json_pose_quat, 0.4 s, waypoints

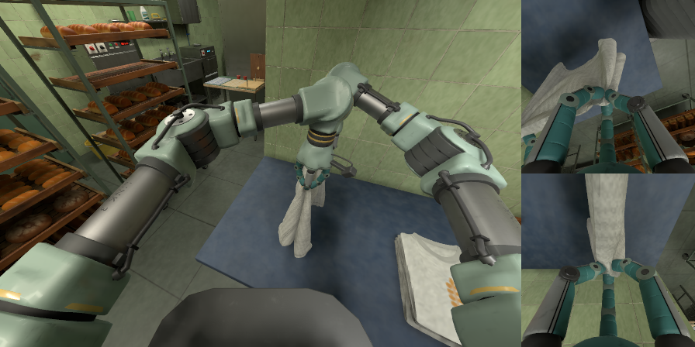R 647 -222 377, 14 -4 -99, 79 61 9, 4, tips 0 -10 146, 11 6 147, -6 4 148. L 460 -138 377, 0 1 -100, -92 38 0, 4, tips 0 1 147, 11 -9 147, -12 -9 146. Base. Head 0 42. Camera 112 -3 741, 74 0 -67, 0 -100 0
{"right": {"position": [0.647, -0.222, 0.377], "rotation": [0.072, 0.442, 0.894, 0.015], "gripper": 0.004, "thumb": [0.000, -0.010, 0.146], "index": [0.011, 0.006, 0.147], "middle": [-0.006, 0.004, 0.148]}, "left": {"position": [0.460, -0.138, 0.377], "rotation": [0.002, -0.555, 0.832, 0.003], "gripper": 0.004, "thumb": [0.000, 0.001, 0.147], "index": [0.011, -0.009, 0.147], "middle": [-0.012, -0.009, 0.146]}, "base": [0.000, 0.000, 0.000], "head": [0.000, 0.735]}

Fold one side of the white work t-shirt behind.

{"right": {"position": [0.637, -0.198, 0.378], "rotation": [0.073, 0.443, 0.893, 0.022], "gripper": 0.041, "thumb": [0.000, 0.020, 0.124], "index": [-0.025, -0.014, 0.113], "middle": [0.033, -0.019, 0.108]}, "left": {"position": [0.449, -0.114, 0.377], "rotation": [0.010, -0.555, 0.832, 0.009], "gripper": 0.041, "thumb": [0.000, -0.030, 0.122], "index": [-0.026, 0.015, 0.112], "middle": [0.023, 0.013, 0.114]}}
